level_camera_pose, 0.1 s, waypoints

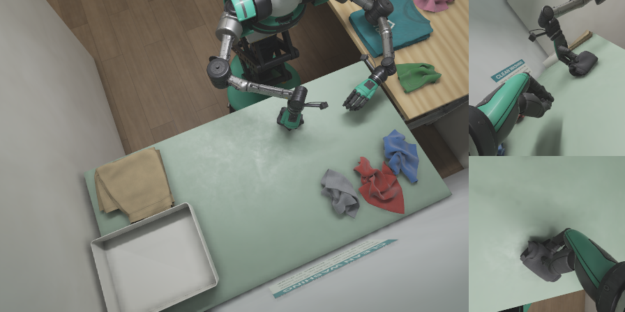R 239 1151 523, 11 83 54, -16 55 -82, 3, tips 16 42 122, 19 61 125, 4 59 125, -13 55 122, -27 56 109. L 475 1129 574, -41 83 -39, 60 57 57, 0, tips 12 -43 123, 22 -50 125, 3 -51 125, -12 -50 122, -27 -53 109. Base. Camera 1206, -2 96 29, 100 2 0
R560788381511583554484555418003t500500500i500500500m500500500r500500500l500500500 L619782393459583461560557557000t500500500i500500500m500500500r500500500l500500500 B500500500

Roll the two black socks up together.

R560789381510588547482548414000t503526487i501480492m500491496r500501500 L619782393459583461560556557001t500498500i500501500m499500500
